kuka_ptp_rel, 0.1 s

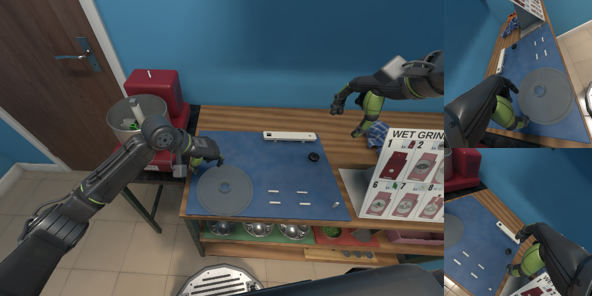R joints 91 90 -65 131 83 -82 43, 373 -345 330, 0 1 -100, 100 -2 0, 61, tips 15 9 124, 24 85 125, 6 85 126, -10 40 66, -22 39 60. L joints 45 20 -51 103 59 -77 -17, 436 -20 118, 5 1 -100, -23 97 0, 39, tips 15 -10 124, 15 -83 125, 7 -44 74, -10 -40 66, -21 -39 60. Torso joints 415. Base. Head -9 50. Camera 98 -14 620, 63 -10 -77, -15 -99 0

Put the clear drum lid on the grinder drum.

R: GRIP(61.2)
L: PTP_REL {A1 -1.47, A2 -1.44, A3 -1.21, A4 -0.16, A5 -2.77, A6 0.89, A7 2.63}
